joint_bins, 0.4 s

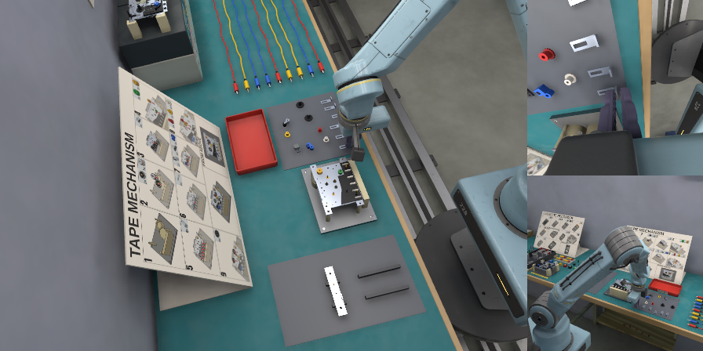R joints -103 -42 -122 123 -66 53 91, 405 -232 20, 0 0 -100, -100 -1 0, 8. Torso joints 379. Camera 622 276 791, 0 -52 -85, -97 19 -12

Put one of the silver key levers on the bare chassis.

129 128 128 129 128 127 128 0 128
